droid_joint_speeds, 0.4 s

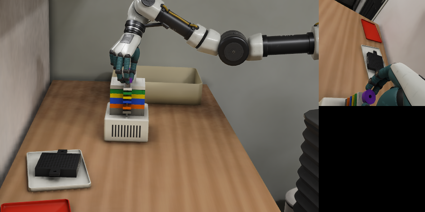R joints 79 18 44 40 -101 -56, 668 -318 207, 0 0 -100, 60 80 0, 23, tips 17 28 124, 24 66 125, 6 66 125, -9 40 61, -21 40 55. Torso joints 297. Base. Camera 948 1258 623, -23 -93 -30, -97 22 5

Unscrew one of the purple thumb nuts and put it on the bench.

[-0.32, 0.01, 0.62, -0.06, 0.00, 0.59, 0.68, -0.001, -0.007, 0.000, 0.000, 0.010, 0.000, 0.000, 0.006, 0.001, -0.003, 0.000, 0.005, -0.002, 0.000, 0.006, 0.000, 0.000, 0.000, 0.000]
